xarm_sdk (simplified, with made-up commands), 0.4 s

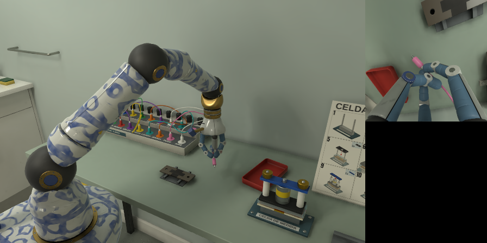R 559 -167 68, -6 -5 -100, 79 61 -8, 9, tips 0 22 117, 7 -3 140, -7 -3 140. Base. Camera -259 -603 626, 75 52 -41, 55 -83 -5
arm.set_servo_cartesian([559.3, -166.8, 68.1, -175.5, 0.3, 127.8])
arm.set_gripper_position(52)
arm.move_thumb(0.0, 22.0, 117.0)
arm.move_index(6.9, -2.7, 139.8)
arm.move_middle(-7.0, -2.9, 140.2)
base.move(0.0, 0.0, 0.0)

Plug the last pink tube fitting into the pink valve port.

arm.set_servo_cartesian([611.8, -130.6, 67.7, -201.6, -0.3, 137.1])
arm.set_gripper_position(69)
arm.move_thumb(0.0, 21.9, 117.0)
arm.move_index(-9.0, -4.2, 130.2)
arm.move_middle(8.8, -3.4, 130.7)
base.move(0.1, 0.2, 0.0)
